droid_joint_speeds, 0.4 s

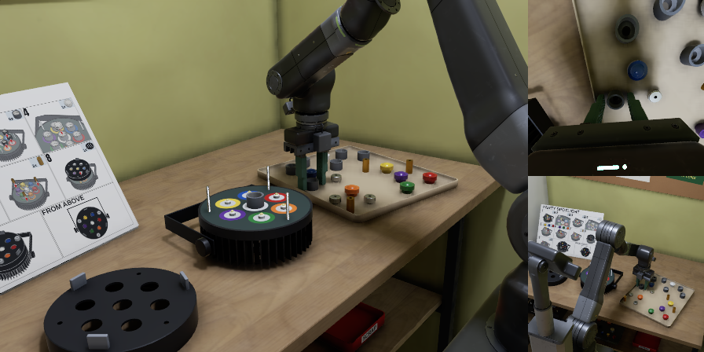R joints 9 42 81 0 57 6, 573 -143 26, 0 0 -100, -26 -97 0, 40. Torso joints 401. Base. Camera -49 677 414, 64 -69 -34, -74 -67 -4

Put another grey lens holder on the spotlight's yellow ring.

[0.00, 0.00, 0.00, 0.00, 0.00, 0.01, 1.00, 0.000, 0.000, 0.000, 0.000]
